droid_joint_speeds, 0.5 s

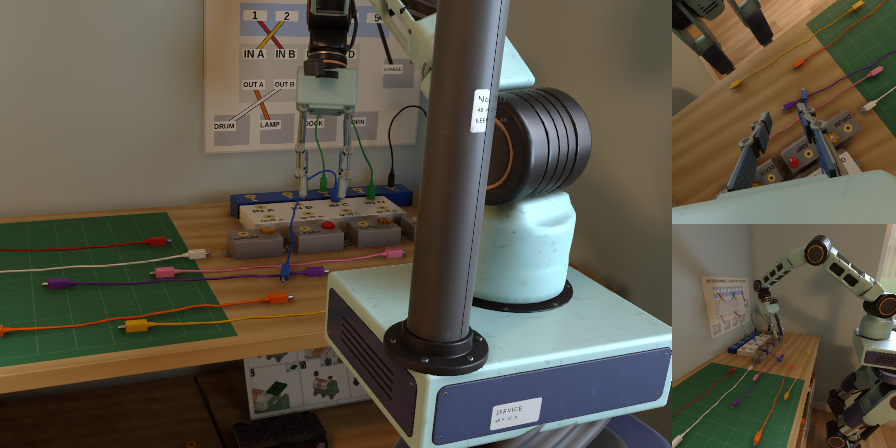R joints -18 50 -34 78 29 86 0, 508 12 141, -40 14 -91, 35 94 -1, 46. Torso joints 350. Base. Camera -597 453 501, 87 -37 -34, -37 -93 6

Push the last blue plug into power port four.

[0.28, 0.49, 0.20, -0.58, 0.32, 0.51, 0.43, 0.67, 0.000, 0.000, 0.000, 0.000]
